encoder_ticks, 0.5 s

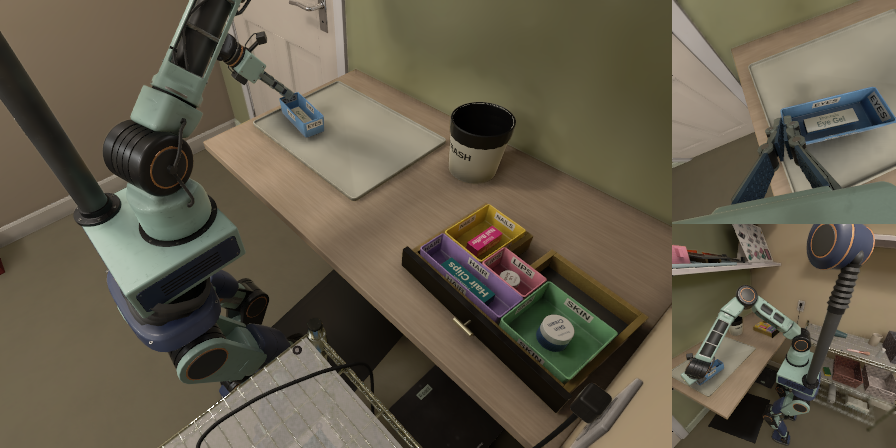R joints -14 52 49 103 87 -68 121, 520 331 71, 62 -17 -77, -19 -98 6, 2. Torso joints 364. Base. Camera -81 -650 712, 41 54 -73, 75 -65 -7
1887,2635,2607,3225,3036,1279,3425,2,364,0,0,2048

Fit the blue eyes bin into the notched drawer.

1957,2532,2676,3243,3129,1263,3324,0,364,0,0,2048
